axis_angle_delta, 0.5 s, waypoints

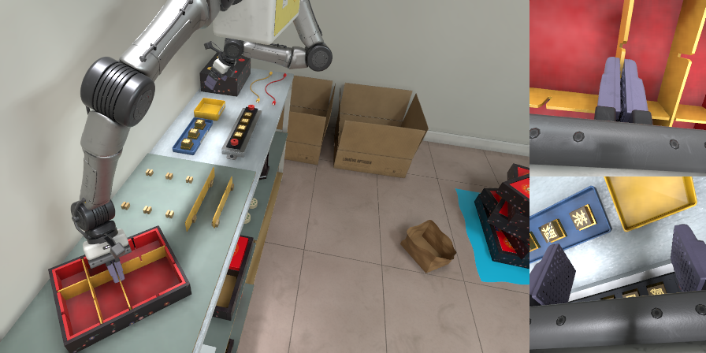R 231 -151 193, 45 1 -89, -9 -99 -5, 94. L 106 701 69, -38 31 -87, 62 79 1, 2. Camera -369 1058 835, 22 -72 -65, -94 -33 5

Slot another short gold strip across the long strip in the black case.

right position: 0.0 0.0 0.0
left position: 0.0 0.0 -1.5; rotation: 0.37 0.37 -0.85 0.2; gripper: 0.0
